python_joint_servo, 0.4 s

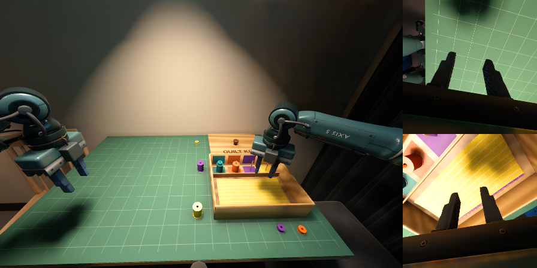R joints 93 51 -87 107 -87 94 85, 446 -222 911, 1 0 -100, -49 -87 0, 33. L joints 121 74 -108 117 -77 97 133, 373 335 966, -1 0 -100, 100 1 -1, 44. Torso joints 309. Base. Head -1 31. Camera 119 -1 1260, 86 -1 -52, -2 -100 0
right.servo_j([1.619, 0.894, -1.520, 1.865, -1.522, 1.641, 1.481])
right.gripper.move(0.033)
left.servo_j([2.116, 1.288, -1.885, 2.040, -1.339, 1.701, 2.326])
left.gripper.move(0.044)
torso.move(0.309)
base.move(0.000, 0.000, 0.000)
head.move(-0.015, 0.542)

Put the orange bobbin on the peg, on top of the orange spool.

right.servo_j([1.614, 1.143, -1.495, 2.130, -1.494, 1.663, 1.548])
left.servo_j([2.116, 1.288, -1.885, 2.041, -1.339, 1.701, 2.326])
